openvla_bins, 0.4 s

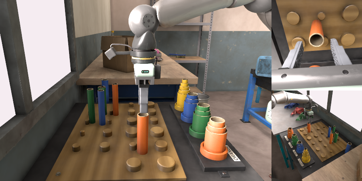R 20 40 570, 0 95 30, -4 -30 95, 51. Base. Camera 363, 0 -95 -30

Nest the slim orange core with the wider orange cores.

128 149 134 128 128 128 118 128 128 128
